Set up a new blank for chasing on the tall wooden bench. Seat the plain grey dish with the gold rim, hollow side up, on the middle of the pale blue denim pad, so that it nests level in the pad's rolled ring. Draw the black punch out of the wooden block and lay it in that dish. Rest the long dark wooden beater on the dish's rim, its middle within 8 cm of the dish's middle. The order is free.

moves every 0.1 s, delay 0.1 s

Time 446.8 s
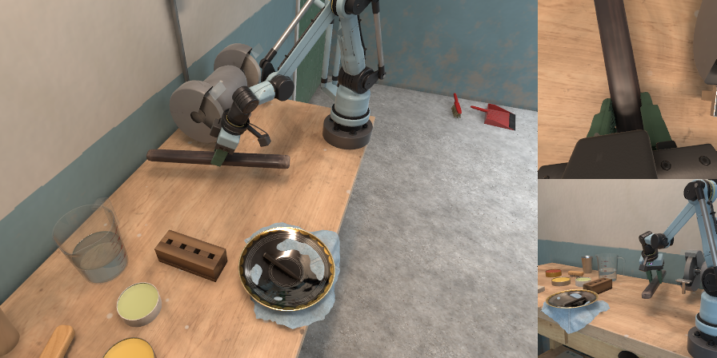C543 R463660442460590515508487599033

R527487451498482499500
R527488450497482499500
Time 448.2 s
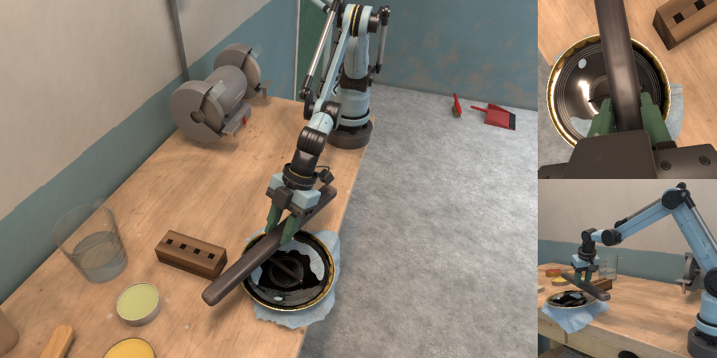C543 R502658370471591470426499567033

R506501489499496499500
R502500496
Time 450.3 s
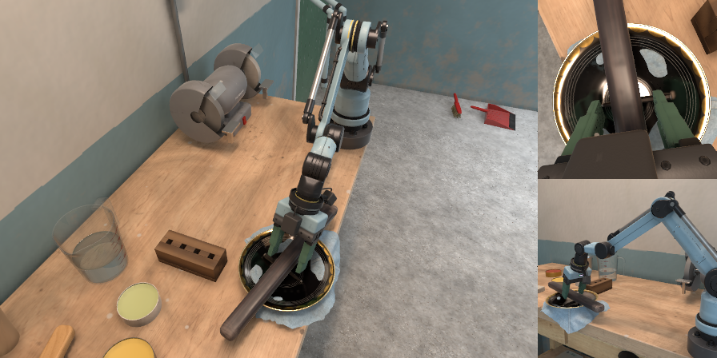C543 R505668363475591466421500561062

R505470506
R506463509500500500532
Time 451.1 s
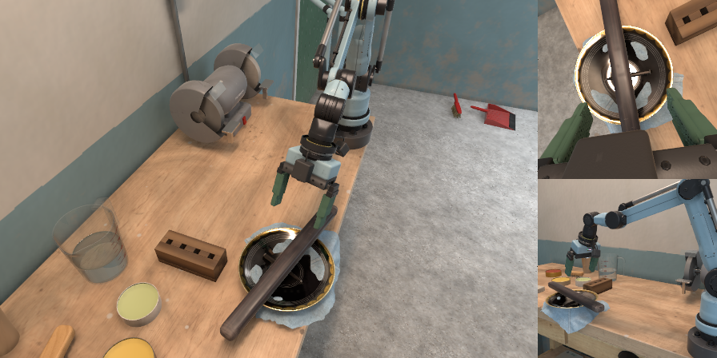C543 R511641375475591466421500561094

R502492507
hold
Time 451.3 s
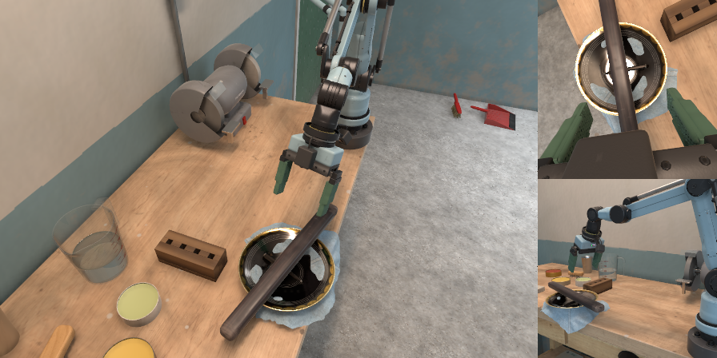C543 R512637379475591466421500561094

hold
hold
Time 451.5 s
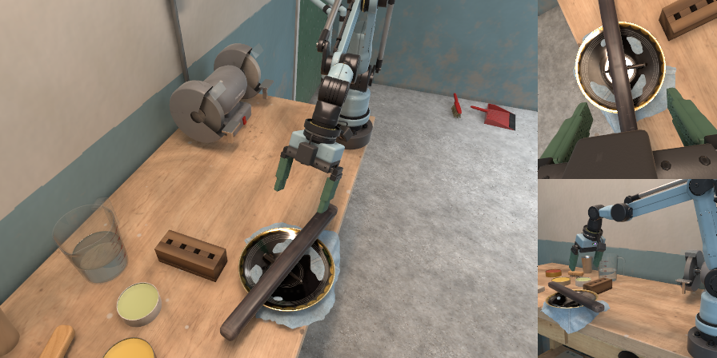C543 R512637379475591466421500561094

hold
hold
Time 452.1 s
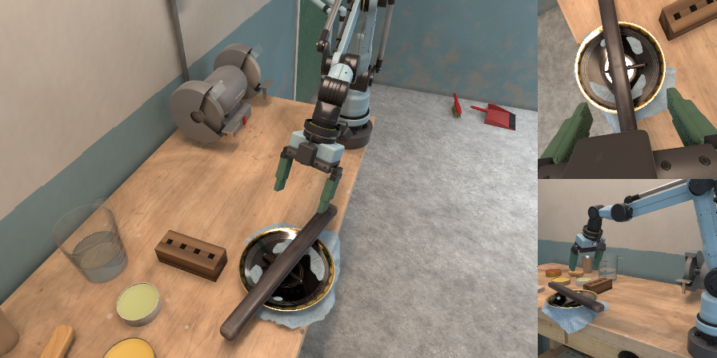C543 R512637379475591466421500561094

done
